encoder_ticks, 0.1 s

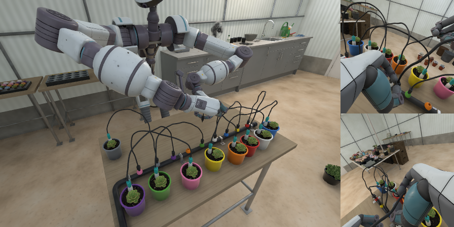R joints 125 40 -127 96 -3 24 153, 710 1 276, -40 66 -63, 85 52 1, 11, tips 24 36 133, 26 80 135, 9 54 93. L joints 86 47 -100 133 3 -82 155, 602 45 145, 45 -55 -70, -76 -64 1, 0, tips 26 -43 134, 27 -72 135, 9 -56 79. Torso joints 506. Base. Camera 1145 -426 637, -75 37 -54, 46 89 -3
3472,2503,603,3145,2015,2318,3791,11,24,36,133,26,80,135,9,54,93,3029,2582,905,3560,2084,1114,3808,0,26,-43,134,27,-72,135,9,-56,79,506,0,0,2048

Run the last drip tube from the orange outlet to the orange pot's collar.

3522,2581,541,3274,2002,2203,3812,11,24,36,133,26,81,135,9,54,93,2955,2516,953,3569,2056,1003,3803,0,29,-65,122,32,-50,120,9,-55,78,507,0,0,2048
